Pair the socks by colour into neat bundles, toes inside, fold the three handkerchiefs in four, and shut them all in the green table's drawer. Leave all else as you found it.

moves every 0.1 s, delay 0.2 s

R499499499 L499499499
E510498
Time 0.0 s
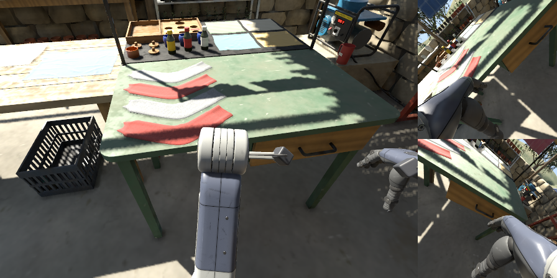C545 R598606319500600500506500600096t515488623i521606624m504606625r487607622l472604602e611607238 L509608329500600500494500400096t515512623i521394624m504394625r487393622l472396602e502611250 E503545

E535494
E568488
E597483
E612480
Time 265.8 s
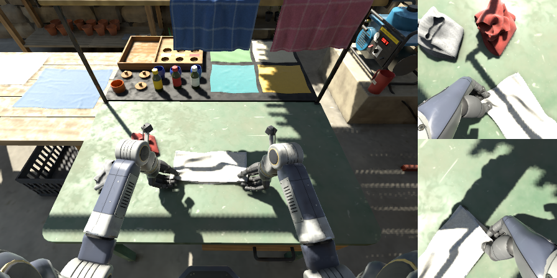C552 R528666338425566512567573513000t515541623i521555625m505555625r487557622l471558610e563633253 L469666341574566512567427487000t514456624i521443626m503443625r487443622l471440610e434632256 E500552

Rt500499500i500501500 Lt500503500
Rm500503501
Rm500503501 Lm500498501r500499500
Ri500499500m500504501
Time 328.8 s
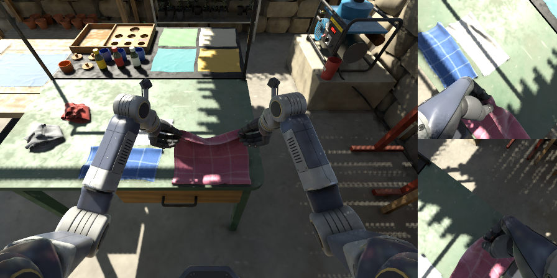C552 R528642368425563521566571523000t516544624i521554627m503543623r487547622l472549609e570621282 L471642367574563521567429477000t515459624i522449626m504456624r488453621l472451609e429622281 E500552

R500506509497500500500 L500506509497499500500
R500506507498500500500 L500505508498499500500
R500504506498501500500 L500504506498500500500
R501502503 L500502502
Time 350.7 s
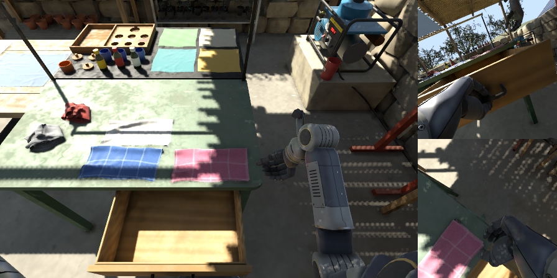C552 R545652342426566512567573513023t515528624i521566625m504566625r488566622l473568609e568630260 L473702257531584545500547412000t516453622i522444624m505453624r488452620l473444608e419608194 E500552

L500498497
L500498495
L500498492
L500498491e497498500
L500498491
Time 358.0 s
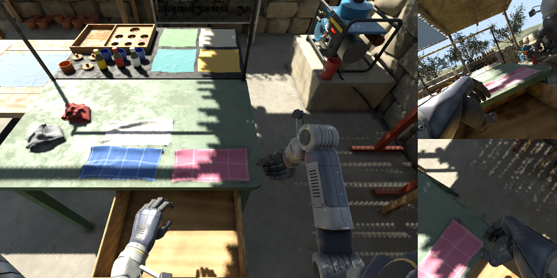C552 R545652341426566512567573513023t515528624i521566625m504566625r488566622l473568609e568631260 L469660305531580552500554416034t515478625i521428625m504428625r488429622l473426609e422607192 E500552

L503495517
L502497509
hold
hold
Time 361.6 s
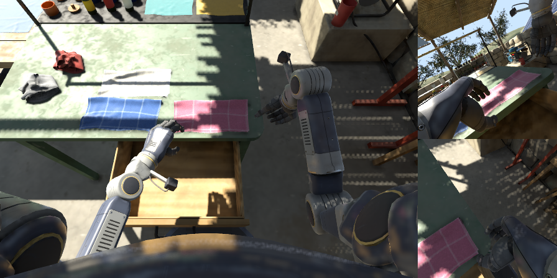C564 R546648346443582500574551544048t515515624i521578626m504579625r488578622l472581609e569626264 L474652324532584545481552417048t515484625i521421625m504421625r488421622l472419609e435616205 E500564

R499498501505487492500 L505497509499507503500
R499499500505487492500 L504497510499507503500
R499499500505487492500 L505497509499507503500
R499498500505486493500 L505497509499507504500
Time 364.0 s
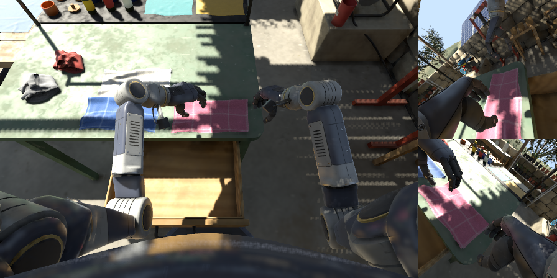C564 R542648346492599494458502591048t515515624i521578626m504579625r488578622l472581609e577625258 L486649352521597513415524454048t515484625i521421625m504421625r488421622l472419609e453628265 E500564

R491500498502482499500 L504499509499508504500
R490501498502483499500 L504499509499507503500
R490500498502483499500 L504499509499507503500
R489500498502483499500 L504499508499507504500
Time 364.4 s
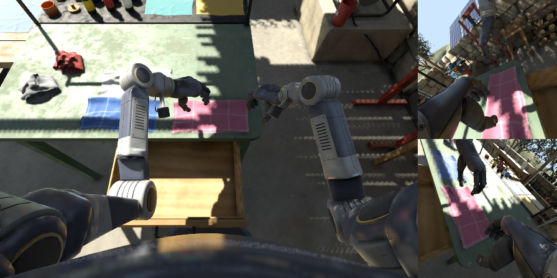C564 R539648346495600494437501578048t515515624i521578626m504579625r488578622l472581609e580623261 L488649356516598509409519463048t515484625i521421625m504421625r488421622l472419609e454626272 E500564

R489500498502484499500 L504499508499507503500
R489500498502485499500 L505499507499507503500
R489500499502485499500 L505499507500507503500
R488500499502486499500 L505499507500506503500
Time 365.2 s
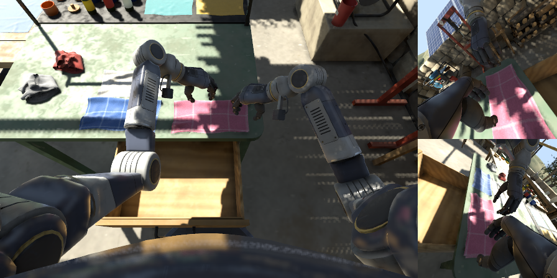C564 R529649345500600499407500537048t515515624i521578626m504579625r488578622l472581609e585617272 L493649364507600503402508484048t515484625i521421625m504421625r488421622l472419609e457617288 E500564

R474508499501488500500 L508508505500505502500
R470511499500489500500 L508511505500505502500
R469513499500490500500 L508513504500504502500
R469513500500491500500 L508513503500504502500
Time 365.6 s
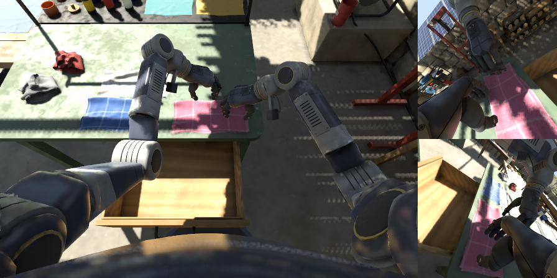C564 R519652345500600501402500519048t515515624i521578626m504579625r488578622l472581609e583615280 L496652366503600501400503492048t515484625i521421625m504421625r488421622l472419609e458613293 E500564

R470512499500491501500 L508512503500504501500
R473511499500492501500 L508511503500503501500
R476509499500493500500 L507509503500502501500
R486505499 L503505501500501501500
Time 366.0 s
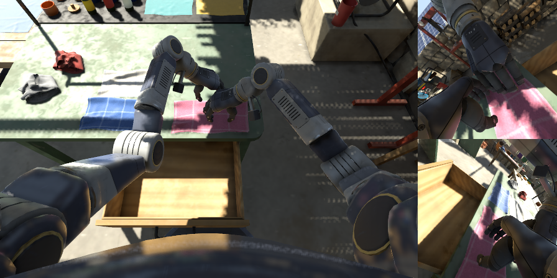C564 R506658345500600500400500505048t515515624i521578626m504579625r488578622l472581609e577614287 L499658368501600500400501498048t515484625i521421625m504421625r488421622l472419609e459610297 E500564

hold
hold
L500499498
hold
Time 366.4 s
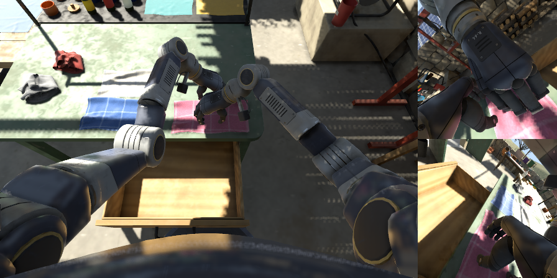C564 R501660345500600500400500500048t515515624i521578626m504579625r488578622l472581609e575613289 L501660369500600500400500499048t515484625i521421625m504421625r488421622l472419609e460609298 E500564

hold
R499500500
L499499499
hold
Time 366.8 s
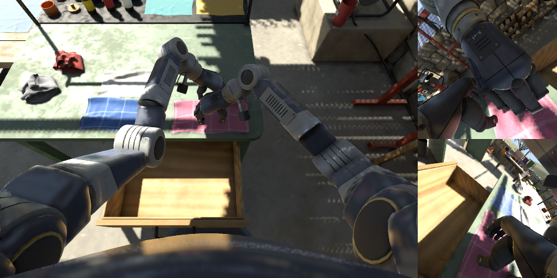C564 R501660346500600500400500500048t515515624i521578626m504579625r488578622l472581609e575613289 L501660369500600500400500499048t515484625i521421625m504421625r488421622l472419609e460609298 E500564

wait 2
R500502499 L500502499
R500505499 L500505499
R500508498500499500500 L499507498
R500509498 L499508498
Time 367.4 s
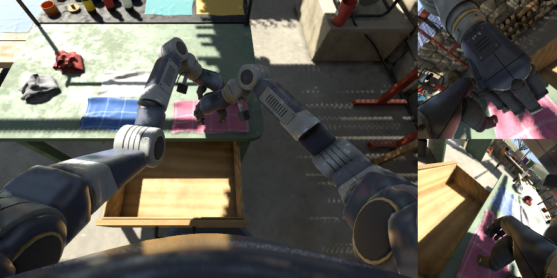C564 R501660346500600500400500500048t515515624i521578626m504579625r488578622l472581609e574613289 L501661369500600500400500499048t515484625i521421625m504421625r488421622l472419609e460609298 E500564

R499509498e500500501 L500509498
R499509499e501500501 L500509499
R500508500e499500500 L500508498
R500506499 L499505499
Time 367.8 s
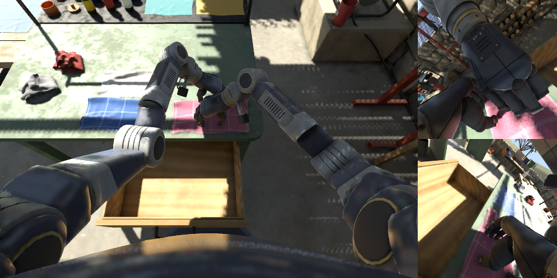C564 R501664345500600500400500499048t515515624i521578626m504579625r488578622l472581609e574614288 L501664369500600500400500499048t515484625i521421625m504421625r488421622l472419609e460609298 E500564

L499503498
hold
hold
Rt500505500i500496500m500496500r500496500l500496500 Lt500495500i500504501m500504501r500504500l500505500
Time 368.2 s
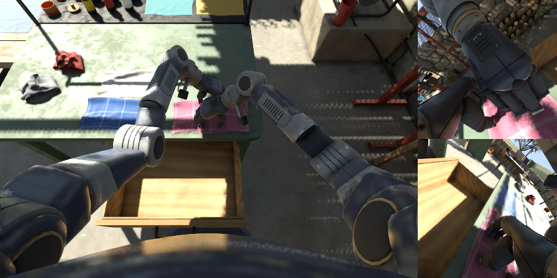C564 R501667346500600500400500500048t515515624i521578625m504578625r488578622l472581609e574614289 L501667369500600500400500499048t515484624i521421625m504421625r488421622l472419609e460609298 E500564

Rt500506500i500495500m500495500r500495500l500495500 Lt500494500r500505500
Ri500495500m500495500r500495500 Li500505500m500505500r500505500l500505500
Rt500505500i500495500m500495500r500495500l500495500 Lt500495500i500506500m500506500r500505500l500505500
Rt500504500i500495500m500495500r500495500l500495500 Lt500496500i500506500m500506500r500505500l500505500
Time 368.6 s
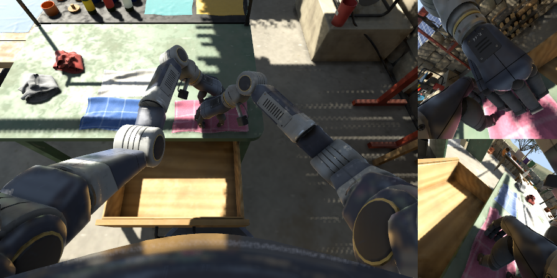C564 R501667346500600500400500500042t515518624i521575625m504575625r488575622l472577609e573614289 L501666369500600501400500499042t515480625i521424626m504424626r488425622l472424609e460609298 E500564

Rt500504500i500495500m500495500r500495500l500495500 Lt500496500i500506500m500505500r500505500l500505500
Rt500504500i500494500m500495500r500495500l500495500 Lt500495500i500506500m500505500r500505500l500505500
Rt500505500i500494500m500495500r500495500l500495500 Lt500495500i500507500m500506500r500505500l500505500
Rt500505500i500494500m500495500r500495500l500495500 Lt500495500i500506500m500505500r500506500l500505500
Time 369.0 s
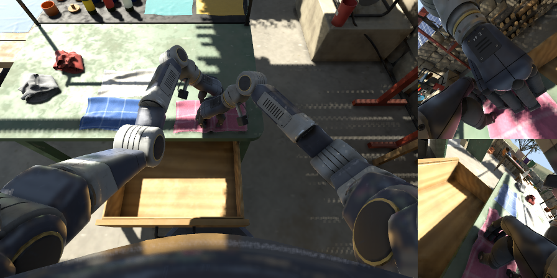C564 R501667346500600500400500500033t515522624i521570626m504569625r488569622l472571609e573614289 L501666369500600501400500499032t515476625i521430626m504430625r488431622l472430609e460609298 E500564

Rt500505500i500494500m500495500r500495500l500495500 Lt500495500i500507500m500506500r500506500l500505500
Rt500506500i500494500m500495500r500495500l500495500 Lt500495500i500507500m500506500r500506500l500505500
Rt500506500i500494500m500495500r500495500l500494500 Lt500495500i500507500m500506500r500506500l500505500
Rt500506500i500494500m500495500r500495500l500494500 Lt500494500i500507500m500506500r500506500l500505500
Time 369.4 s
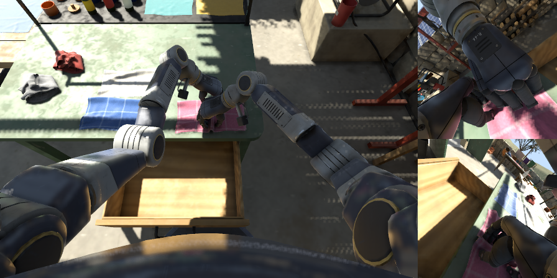C564 R501667346500600500400500500022t515526625i521563626m504563625r488563622l472565609e573614289 L501666369500600501400500499019t515471625i521436626m504437626r488438622l472436609e460609298 E500564

Rt501506500i500493500m500495500r500495500l501494500 Lt500494500i500508500m500506500r500506500l501505500
Rt501506500i500493500m500495500r500495500l501494500 Lt500494499i500508499m500506499r500506500l501505500
Rt500506500i500493500m500495500r500495500l500494500 Lt500493499i500505499m500507499r500506500l500505500
Rt500506500i500493499m500495500r500494500l500495500 Lt500497499i500503498m500507499r500506500l500505500
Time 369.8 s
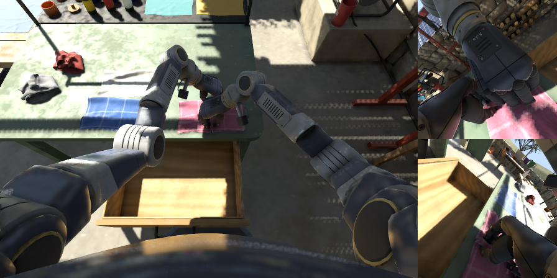C564 R501666346500600500400500500007t515533625i521555626m504556625r488556622l473557609e573614289 L501666370500600501400500499008t515467625i521443627m504444626r488446622l473443609e460608298 E500564

Rt500507499i500493498m500495500r500494500l500494500 Lm500507499r500505499l500505500
Rt500505499m500494499r500494500 Lt500489497i499508498m501503498l500505500
Rt500506498i499497499m500498499 Lt502475491i499514495m501505496
Rt502519494i498490497m500496498 Lt503464484i498521492m501508495
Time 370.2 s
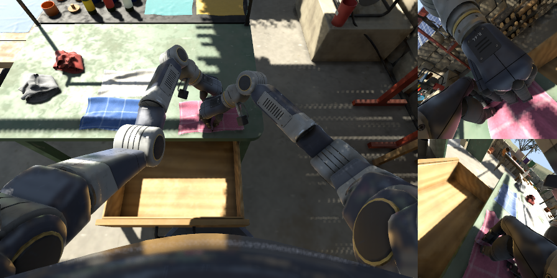C564 R501666346500600500400500500001t515535626i522551626m504551626r487549622l472550610e573614289 L501666369500600501400500499006t516467625i521445626m503448626r488452621l472449609e460609298 E500564

Rt503532487i498484493m500493496 L499502499t503465482i498520491m501509495
Rt505540480i498479489m501490494
hold
Ri500478490
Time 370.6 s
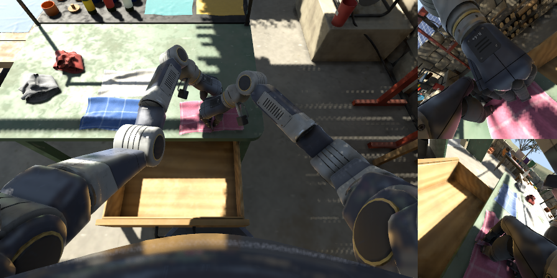C564 R501666346500600500400500499000t514537625i519551626m504551626r487547622l472549609e574614289 L501666369500600500400500499000t517462624i522448626m505448625r488453621l472451609e460608298 E500564

Lt503465482m500510495
hold
hold
Li497521490
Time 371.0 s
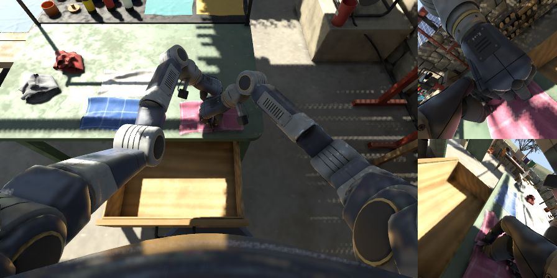C564 R501666346500600500400500500000t515537625i521550626m505552626r487548622l472549609e574614289 L501666369500600500400500499000t517462624i522447626m504448625r488453621l472451609e460608298 E500564

hold
R501500498 L500500498
R501495497 L500495498
R500489497 L500489498
R500483497 L500483497
R500481497r500499499 L499480497
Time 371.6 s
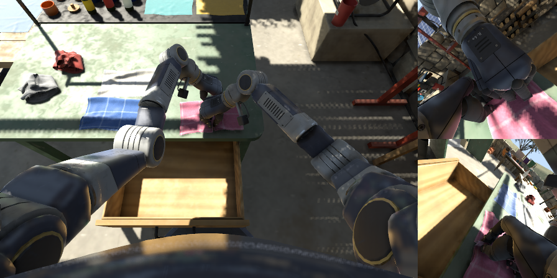C564 R501665345500600500400500500000t515537625i521550626m505552626r487548622l472549609e574614288 L501665369500600500400500499000t517461624i522447626m504448625r488453621l472451609e460609298 E500564

R500479497 L499479497
R499478497 L500478497
R499477497 L500477497
R500476497 L499476497m501508496
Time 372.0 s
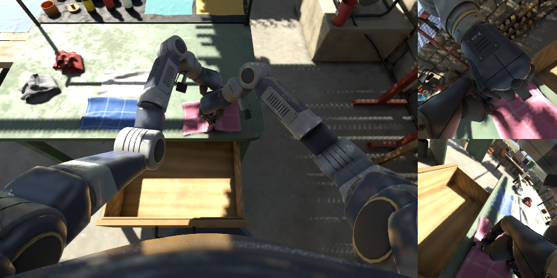C564 R501655344500600500400500499000t515537625i521550626m505552626r487548622l472549609e576612289 L501655368500600500400500499000t517459624i522446627m504450624r488453621l472451609e460610297 E500564

R500475496e506493506 L499475496
R500475495e506492507 L500475496
R500476495 L500476496
R500477496 L500477496
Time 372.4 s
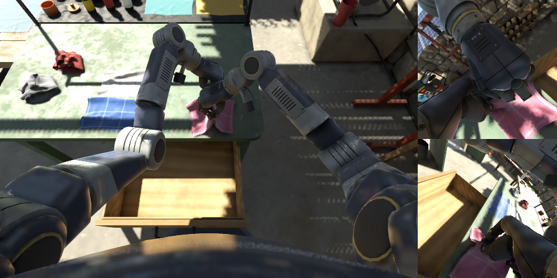C564 R501644343500600500400500500000t515537625i521550626m505552626r487547622l472549609e578609292 L501644367500600500400500499000t517459624i522446627m504450625r488453621l472451609e460609297 E500564

R499478496 L500478496
R499480495 L500479496
R499481495 L499481496
R500483496 L499483496e505495504
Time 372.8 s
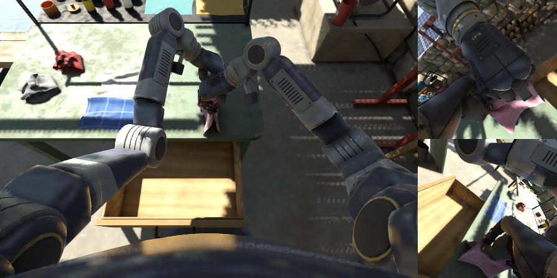C564 R501636342500600500400500500000t515537625i521550626m505552626r487548622l472549609e579607293 L501636365500600500400500499000t517459624i522446627m504450625r488453621l472451609e461608298 E500564

R500486497 L500486496
R500490497 L500490497
hold
hold
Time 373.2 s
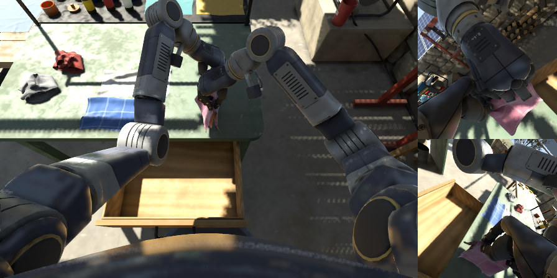C564 R501629341500600500400500500000t515537625i521550626m505552626r487547622l472549609e579605295 L501629364500600500400500499000t517459624i522446627m504450625r488453621l472451609e462607298 E500564

hold
hold
hold
hold
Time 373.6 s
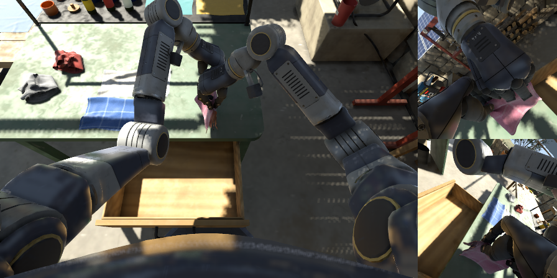C564 R501628341500600500400500499000t515537625i521550626m505552626r487548622l472549609e579605296 L501628364500600500400500499000t517459624i522446627m504450625r488453621l472451609e462607299 E500564

hold
hold
hold
hold
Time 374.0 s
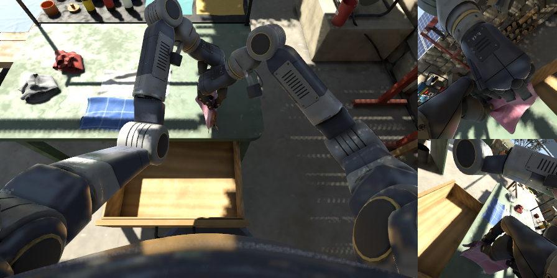C564 R501628341500600500400500499000t515537625i521550626m505552626r487548622l472549609e579605296 L501629364500600500400500499000t517459624i522446627m504450625r488453621l472451609e462607299 E500564

hold
hold
hold
hold
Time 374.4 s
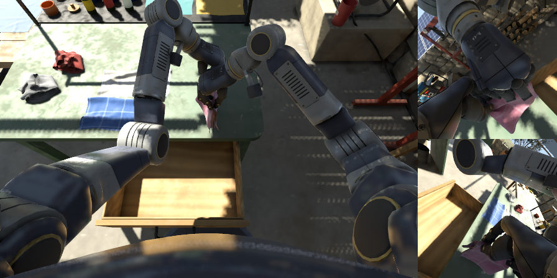C564 R501628341500600500400500499000t515537625i521550626m505552626r487548622l472549609e579605296 L501629364500600500400500499000t517459624i522446627m504450625r488453621l472451609e462607299 E500564

hold
hold
hold
hold
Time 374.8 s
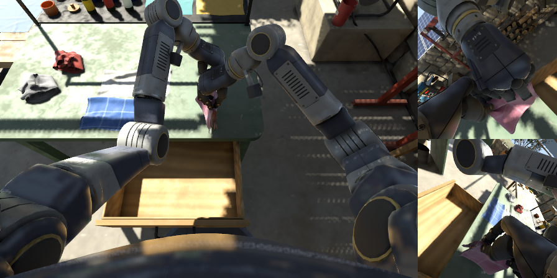C564 R501628341500600500400500499000t515537625i521550626m505552626r487548622l472549609e579605296 L501629364500600500400500499000t517459624i522446627m504450625r488453621l472451609e462607299 E500564

R500499493 L501499493
R501499487 L502499487
R503500483 L503499484
R504500482 L503500482500501500500
R503500481e506505489 L503500481
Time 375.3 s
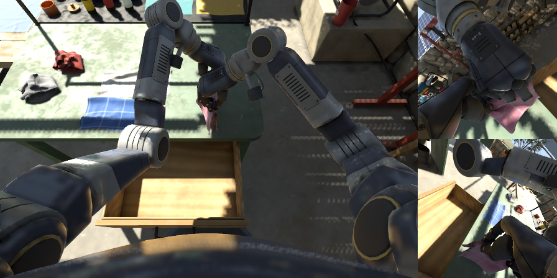C564 R501628338500600500400500500000t515537625i521550626m505552626r487548622l472549609e580606294 L501628361500600500400500499000t517459624i522446627m504450625r488453621l472451609e462609297 E500564

R503500480e507505488 L503500480
R504501479 L504501479
R504501478 L504501478
R504501476 L504501477
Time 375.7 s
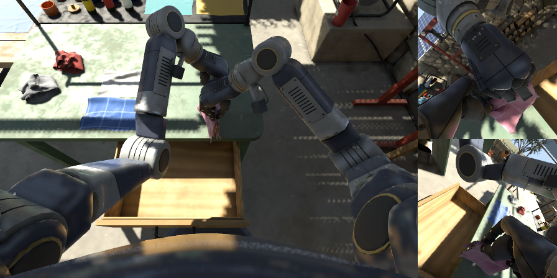C564 R503629330500600500400500500000t515537625i521550626m505552626r487548622l472549609e582609289 L503629354500600500400500500000t517459624i522446627m504450625r488453621l472451609e463613292 E500564

R505501476 L505501476
R505502475 L505502475
R505503474 L505503475
R506503475 L505503475
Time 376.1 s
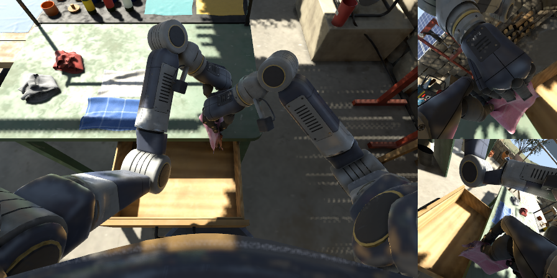C564 R505630319500600500400500500000t515537625i521550626m505552626r487548622l472549609e584615279 L505630343500600501400500500000t517459624i522446627m504450625r488453621l472451609e462619283 E500564

R506503474e501510477 L505503474
R506504473e500510473 L506504473
R507506473e497511468 L507506473
R508509472e494512462 L507509472
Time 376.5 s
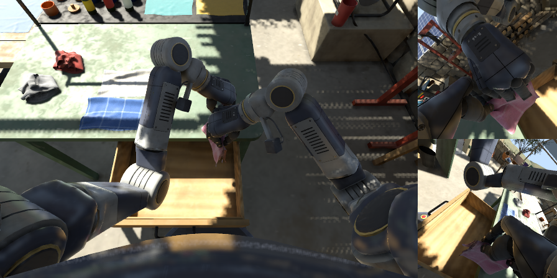C564 R508631308500600500400500500000t515537625i521550626m505552626r487548622l472549609e583620267 L508631331500600500400500500000t517459624i522446627m504450625r488453621l472451609e461623275 E500564

R507512471e496509459 L507512472
R507515472e514497465 L508516472
R508518473e530486472 L508518473
R508520475e532483475 L507520476
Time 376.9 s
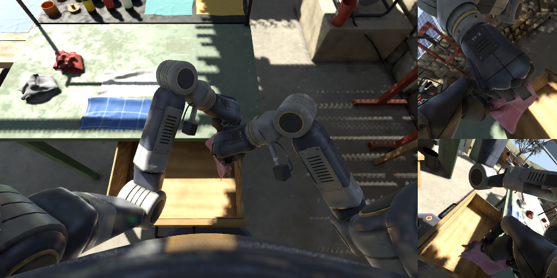C564 R511636296499600500400499500000t515537625i521550626m505552626r487548622l472549609e584623250 L511636320500600500400500500000t517459624i522446627m504450625r488453621l472451609e457628265 E500564

R506521478e532479482 L506521479
R504522482e532477491 L504522483
R503523486e528477498 L503522487
R503525489500500499500e525478504 L503525489500500499500
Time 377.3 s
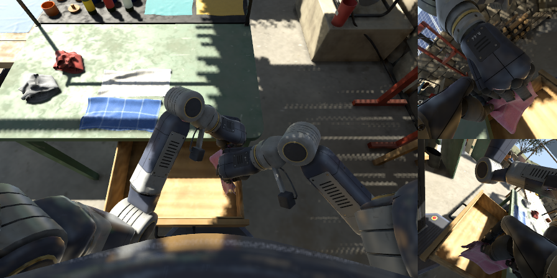C564 R515645287500600500400500500000t515537625i521550626m505552626r487547622l472549609e599613243 L514645310500600500400500500000t517459624i522446627m504450625r488453621l472451609e452630255 E500564

R503527490e522479509 L502527490500500498500
R502529491500500499500e515485510 L502529491500500498500
R501529492500500498500e510489512 L501530492500500498500
R501528494500500498500e504495510 L500529494500500497500
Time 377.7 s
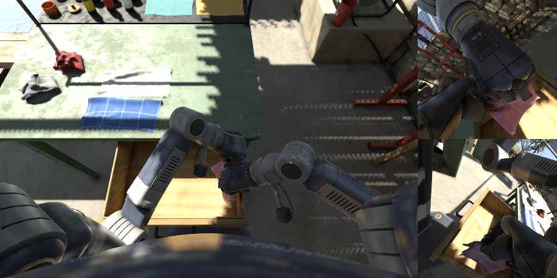C564 R516657282502600500400502500000t515537625i521550626m505552626r487547622l472549609e607605246 L516657305501600500400501500000t517459624i522446627m504450625r488453621l472451609e447631249 E500564

R500528496500500497500 L499527496500500497500
R497527497500500496500 L497526498501500496500
R494525499500500496500 L494526499501500495500
R491522499500500495500 L491523500500499494500
